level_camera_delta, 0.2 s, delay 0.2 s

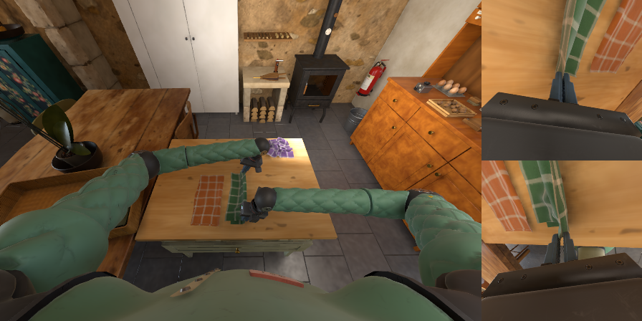R 19 756 279, -36 93 0, 93 36 0, 8. L 19 758 551, -36 93 0, -93 -36 0, 2. Base. Head 0 50. Camera 1609, 0 77 64, 100 0 0

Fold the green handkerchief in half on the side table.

R540529500500500509492 L541528500500500508498
